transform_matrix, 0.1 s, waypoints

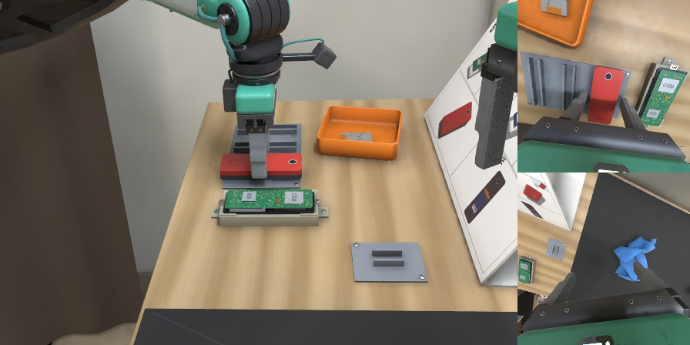R 561 -450 213, 0 0 -100, 0 -100 0, 110. L 555 0 28, 1 2 -100, -52 -85 -2, 63. Camera 213 -684 452, 38 77 -51, 88 -47 -5
right matrix: 1.000 0.000 -0.002 0.561 0.000 -1.000 0.002 -0.450 -0.002 -0.002 -1.000 0.213; gripper: 0.110
left matrix: 0.852 -0.523 0.008 0.555 -0.523 -0.852 0.015 0.000 -0.001 -0.017 -1.000 0.028; gripper: 0.063

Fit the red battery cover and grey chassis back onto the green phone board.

right matrix: 1.000 0.000 -0.001 0.561 0.000 -1.000 0.001 -0.450 -0.001 -0.001 -1.000 0.213
left matrix: 0.852 -0.523 0.008 0.555 -0.523 -0.852 0.018 0.000 -0.002 -0.019 -1.000 0.025
